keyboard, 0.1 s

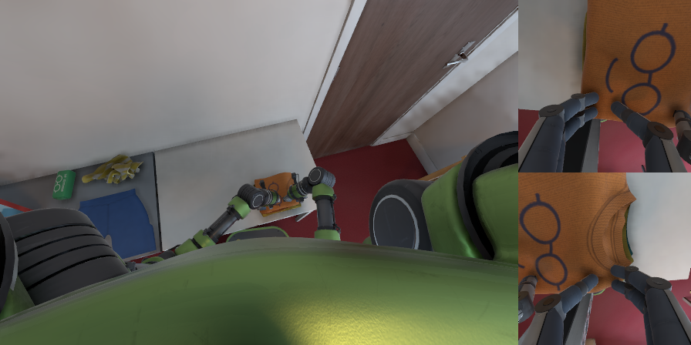R 162 907 225, 0 100 0, 97 0 26, 17, tips 0 -18 145, 12 17 146, -12 16 147. L 39 911 197, 0 100 0, 97 0 26, 17, tips 0 18 146, 12 -17 147, -12 -17 147. Base. Camera 990, 0 93 37, 100 0 0

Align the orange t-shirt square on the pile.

L> f1
